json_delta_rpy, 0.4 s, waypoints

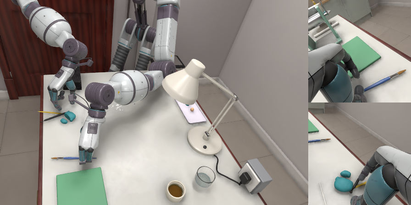R 735 81 49, 6 23 -97, 96 -26 0, 26, tips 22 25 153, 22 90 154, 8 54 93. L 900 318 32, 9 -11 -99, -83 -56 -2, 9, tips 24 -37 133, 26 -78 135, 8 -54 93. Camera 1312 677 808, -72 -23 -65, -44 88 17

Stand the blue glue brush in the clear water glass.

{"right": {"position": {"x": -0.2, "y": 0.0, "z": -0.1}, "thumb": {"thumb_x": 0.0, "thumb_y": 0.3, "thumb_z": 0.0}, "index": {"index_x": -0.2, "index_y": 0.3, "index_z": 0.0}, "middle": {"middle_x": -0.1, "middle_y": 0.0, "middle_z": 0.1}}, "left": {"position": {"x": -0.6, "y": -13.0, "z": -26.9}, "rotation": {"roll": 0.0, "pitch": -0.1, "yaw": 1.6}, "grip": 0.08, "thumb": {"thumb_x": 0.1, "thumb_y": -0.7, "thumb_z": 0.0}, "index": {"index_x": -0.8, "index_y": -0.3, "index_z": -0.3}, "middle": {"middle_x": 0.0, "middle_y": -0.8, "middle_z": -0.4}}}
